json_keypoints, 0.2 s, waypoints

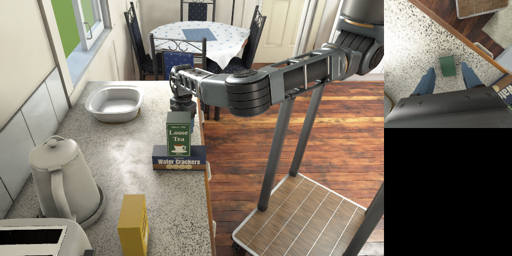R 584 -445 35, 0 0 -100, 1 100 0, 63. Camera 1232 198 694, -60 -55 -59, -68 73 1
{"arm": {"points": [584.9, -444.8, 155.3, 584.1, -486.3, 35.4, 584.6, -403.8, 35.3]}}

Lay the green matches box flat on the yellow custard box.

{"arm": {"points": [584.6, -444.8, 145.6, 583.8, -486.5, 25.8, 584.5, -403.9, 25.5]}}
